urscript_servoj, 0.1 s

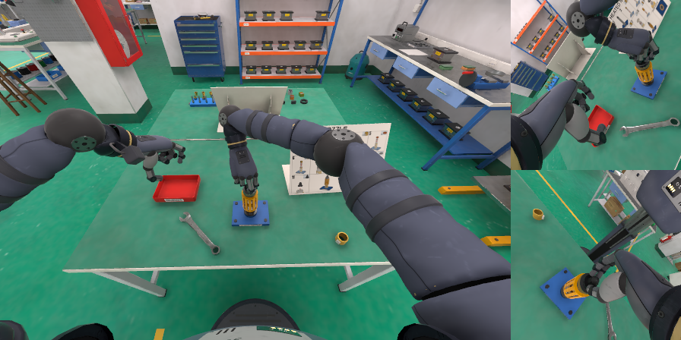R joints 84 -7 -96 47 111 -113 -143, 498 20 204, 0 0 -100, -94 -34 0, 19, tips 16 30 125, 23 63 125, 6 66 125, -10 43 56, -22 42 51. L joints 55 68 -44 127 73 -74 23, 466 238 309, 0 0 -100, -87 49 0, 38, tips 15 -10 114, 15 -83 115, 7 -44 74, -10 -40 66, -21 -39 60. Torso joints 775. Base. Head 0 48. Camera 129 0 684, 67 0 -74, 0 -100 0
servoj([1.4746, -0.1198, -1.6805, 0.8155, 1.9382, -1.9705, -2.5008]) # right
rq_move(203) # right
set_thumb([0.016, 0.030, 0.125]) # right
set_index([0.023, 0.063, 0.125]) # right
set_middle([0.006, 0.066, 0.125]) # right
set_ring([-0.010, 0.043, 0.056]) # right
set_little([-0.022, 0.042, 0.051]) # right
servoj([0.9572, 1.1929, -0.7598, 2.2136, 1.2768, -1.2852, 0.4062]) # left
rq_move(154) # left
set_thumb([0.015, -0.010, 0.114]) # left
set_index([0.015, -0.083, 0.115]) # left
set_middle([0.007, -0.044, 0.074]) # left
set_ring([-0.010, -0.040, 0.066]) # left
set_little([-0.021, -0.039, 0.060]) # left
set_torso([0.775])
set_base([0.000, 0.000, 0.0000])
set_head([0.0008, 0.8373])

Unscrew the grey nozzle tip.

servoj([1.4740, -0.1191, -1.6802, 0.8174, 1.9380, -1.9706, -2.4979]) # right
rq_move(175) # right
set_thumb([0.015, 0.023, 0.124]) # right
set_index([0.024, 0.069, 0.125]) # right
set_middle([0.006, 0.069, 0.125]) # right
set_ring([-0.010, 0.041, 0.062]) # right
set_little([-0.022, 0.041, 0.055]) # right
servoj([0.9578, 1.1914, -0.7603, 2.2135, 1.2759, -1.2865, 0.4070]) # left
rq_move(153) # left
set_ring([-0.010, -0.040, 0.065]) # left
set_base([0.000, 0.000, -0.0002])
